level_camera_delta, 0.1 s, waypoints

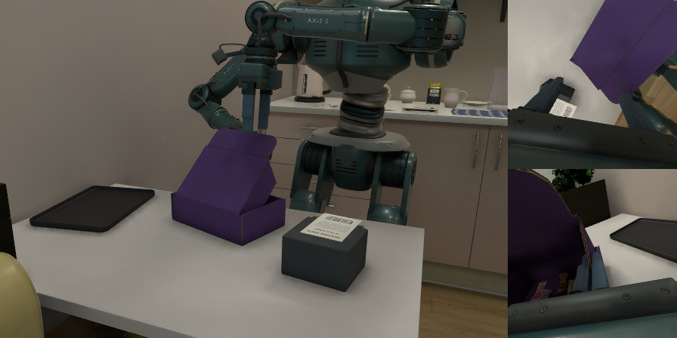R -113 281 1007, -66 13 -74, -74 4 67, 2. L 5 141 881, -6 100 -7, 32 9 94, 89. Base. Camera 377, 0 26 97, 100 -1 0

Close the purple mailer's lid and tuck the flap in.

R499500500501500499501 L457504527508523492500
